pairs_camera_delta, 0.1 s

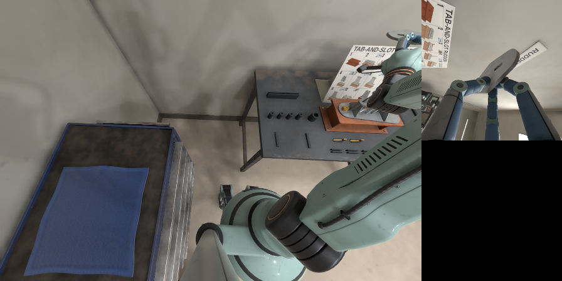R 665 -331 466, 52 -83 19, -11 -29 -95, 1, tips 0 -11 145, 5 6 144, -6 5 144. Base. Camera 1500, 0 -37 -93

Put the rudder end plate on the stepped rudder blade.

position x=+41 y=+25 z=+2 rotation rx=+0.5 ry=+0.0 rz=-1.3 grip=+20 thumb thumb_x=+0 thumb_y=+23 thumb_z=-15 index index_x=-24 index_y=-18 index_z=-23 middle middle_x=+25 middle_y=-16 middle_z=-22 | base forward=+0 left=+0 turn_left=+0.0
